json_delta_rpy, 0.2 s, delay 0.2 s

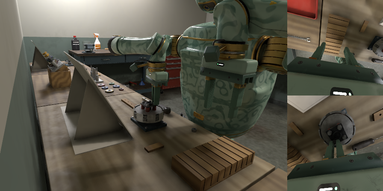R 367 -40 98, -1 2 -100, -25 -97 -2, 9. L 385 255 178, 1 0 -100, 0 -100 0, 60. Base. Camera 764 516 342, -50 -81 -31, -86 52 2

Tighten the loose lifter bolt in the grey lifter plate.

{"right": {"position": {"x": 0.2, "y": 1.4, "z": 0.0}, "rotation": {"roll": 0.2, "pitch": 0.4, "yaw": -21.1}, "grip": 0.00}}
